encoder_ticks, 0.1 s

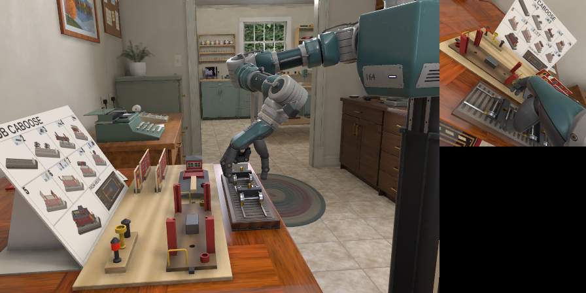R joints 78 27 -101 117 37 -92 108, 475 -15 96, -1 1 -100, 97 -23 -1, 67, tips 15 6 125, 24 89 126, 7 87 125, -10 40 66, -21 39 60. Torso joints 673. Base. Camera 764 716 358, -28 -93 -23, -96 29 -3
2933,2361,899,3379,2474,1003,3273,67,15,6,125,24,89,126,7,87,125,-10,40,66,-21,39,60,673,0,0,2048

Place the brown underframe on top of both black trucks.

2957,2315,927,3279,2516,1034,3216,62,15,11,125,24,86,126,7,85,125,-10,41,65,-21,39,59,674,0,0,2048
